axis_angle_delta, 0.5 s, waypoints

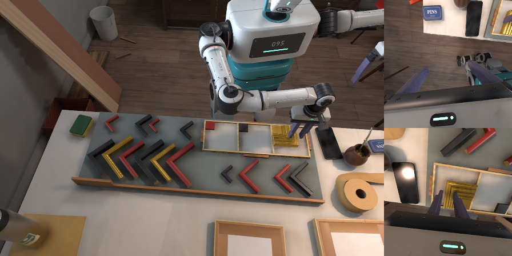R 414 59 57, 0 0 -100, -24 -97 0, 32. L 291 365 212, 0 0 -100, 0 -100 0, 128. Base. Camera 871 -448 975, -52 8 -85, 16 99 -1

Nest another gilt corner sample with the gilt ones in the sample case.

right position: 0.5 -5.2 3.4; rotation: 0.01 0.01 -1.00 12.3
